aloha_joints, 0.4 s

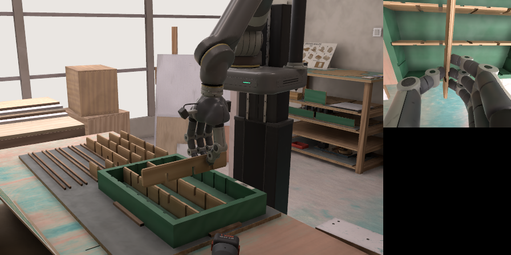R joints -55 46 -35 105 17 51 94, 530 222 152, -3 -9 -100, -23 -97 10, 3, tips 0 -14 175, 30 12 178, 0 12 178, -30 11 177. Torso joints 867. Base. Camera 1335 906 502, -71 -66 -25, -68 73 0
[-0.955, 0.797, -0.612, 1.830, 0.293, 0.884, 1.645, 0.02, 0.000, -0.014, 0.175, 0.030, 0.012, 0.178, 0.000, 0.012, 0.178, -0.030, 0.011, 0.177, 0.867, 0.000, 0.000, 0.000]

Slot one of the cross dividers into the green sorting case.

[-0.948, 0.835, -0.579, 1.819, 0.328, 0.837, 1.637, 0.00, 0.000, 0.011, 0.161, 0.030, -0.002, 0.171, 0.000, -0.002, 0.172, -0.030, -0.002, 0.171, 0.867, 0.000, 0.000, 0.000]
